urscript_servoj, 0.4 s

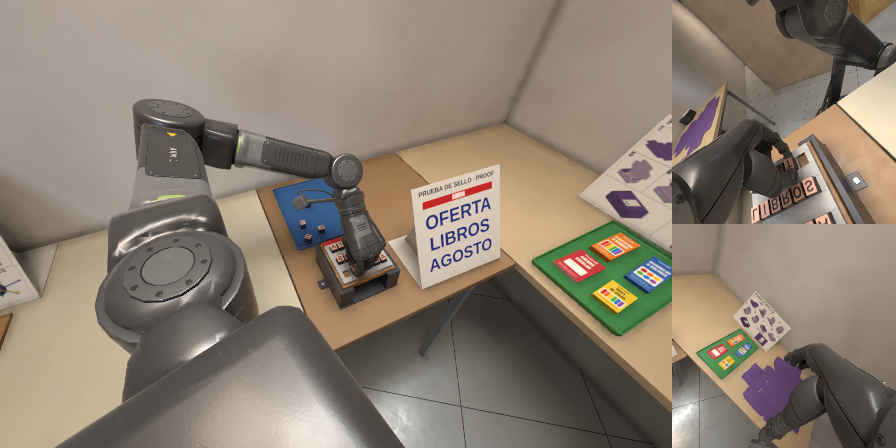R joints 133 21 -81 42 -94 101 -159, 537 -218 647, 0 0 -100, 100 0 0, 96, tips 15 -12 123, 21 106 124, 4 106 125, -13 107 122, -28 104 102. L joints 86 82 -108 110 122 -62 -89, 297 319 97, 1 -1 -100, 20 98 0, 6, tips 18 -31 124, 22 -58 125, 7 -45 63, -10 -43 56, -22 -42 51. Torso joints 381. Base. Head 52 47. Camera 39 63 624, 42 54 -73, 79 -61 0
servoj([2.3142, 0.3647, -1.4208, 0.7355, -1.6487, 1.7599, -2.7717]) # right
rq_move(0) # right
set_thumb([0.015, -0.012, 0.123]) # right
set_index([0.021, 0.106, 0.124]) # right
set_middle([0.004, 0.106, 0.125]) # right
set_ring([-0.013, 0.107, 0.122]) # right
set_little([-0.028, 0.104, 0.102]) # right
servoj([1.4968, 1.4255, -1.8840, 1.9223, 2.1213, -1.0797, -1.5453]) # left
rq_move(240) # left
set_thumb([0.018, -0.031, 0.124]) # left
set_index([0.022, -0.058, 0.125]) # left
set_middle([0.007, -0.045, 0.063]) # left
set_ring([-0.010, -0.043, 0.056]) # left
set_little([-0.022, -0.042, 0.051]) # left
set_torso([0.381])
set_base([0.000, 0.000, 0.0000])
set_head([0.9120, 0.8125])

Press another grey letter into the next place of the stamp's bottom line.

servoj([2.3149, 0.3636, -1.4208, 0.7328, -1.6487, 1.7603, -2.7731]) # right
servoj([1.4966, 1.4345, -1.8794, 1.9328, 2.1159, -1.0924, -1.5384]) # left
rq_move(231) # left
set_thumb([0.015, -0.029, 0.124]) # left
set_index([0.016, -0.061, 0.125]) # left
set_middle([0.006, -0.045, 0.063]) # left
set_base([0.000, 0.000, 0.0002])
